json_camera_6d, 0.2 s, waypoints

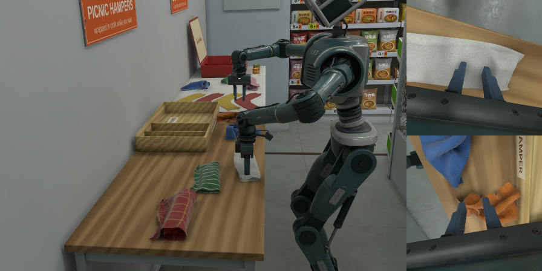R 184 -187 2176, 4 95 32, -99 -2 16, 30. L 170 133 1662, 4 94 34, -11 34 -93, 30. Base. Camera 706, -4 -94 -34
{"right": {"position": [0.184, -0.187, 2.176], "rotation": [-0.157, 0.326, -0.932, -0.987, -0.017, 0.160], "gripper": 0.030}, "left": {"position": [0.170, 0.133, 1.662], "rotation": [0.994, -0.001, -0.113, -0.106, 0.342, -0.934], "gripper": 0.030}, "base": [0.000, 0.000, 0.000]}

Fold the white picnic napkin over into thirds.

{"right": {"position": [0.183, -0.187, 2.179], "rotation": [-0.137, 0.335, -0.932, -0.990, -0.007, 0.143], "gripper": 0.030}, "left": {"position": [0.169, 0.135, 1.659], "rotation": [0.993, -0.001, -0.114, -0.107, 0.340, -0.934], "gripper": 0.030}, "base": [0.000, 0.000, 0.000]}
